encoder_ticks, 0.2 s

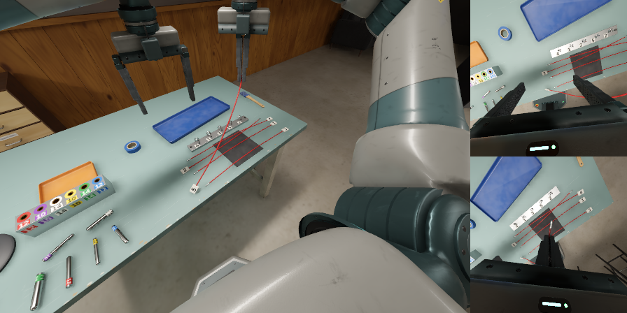R joints 124 49 -104 96 113 -100 80, 583 -323 298, 0 0 -100, -56 -83 0, 3. L joints 112 4 -88 78 110 -98 76, 584 -79 277, 0 0 -100, 0 -100 0, 128. Torso joints 626. Camera 123 -40 527, 56 -32 -76, -49 -87 0
3461,2601,868,3135,3339,911,2963,3,3319,2095,1050,2939,3305,935,2914,128,626

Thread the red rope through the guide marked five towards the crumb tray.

3437,2591,884,3096,3316,903,2790,0,3319,2095,1050,2939,3305,935,2914,128,626
